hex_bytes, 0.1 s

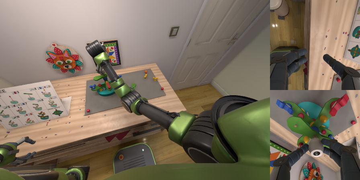R -251 472 545, -29 96 6, -33 -4 -94, 29, tips 0 -22 145, 12 23 146, -12 24 146. L -577 597 41, -6 97 25, -22 -26 94, 39, tips 0 29 146, 12 -27 146, -12 -27 146. Base. Camera 718, 0 80 60, 100 0 0

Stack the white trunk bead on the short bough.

814807838800800800E39800800800800800800800800800800800800800800800B0C800800800800800800800800800800800800
